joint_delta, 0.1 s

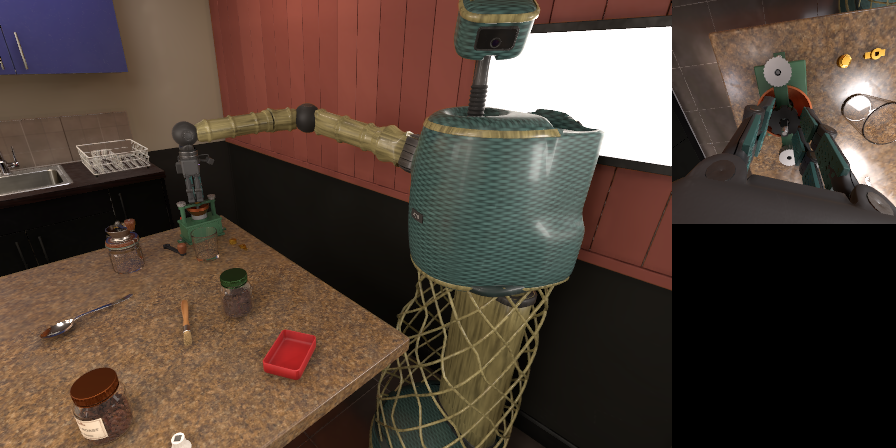R joints 108 59 69 77 100 87 -164, 827 -555 170, 0 0 -100, 1 100 0, 35. Torso joints 806. Base. Camera 730 839 637, -29 -86 -41, -95 32 0

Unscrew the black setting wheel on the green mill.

R501500498501501499536512 B500500500
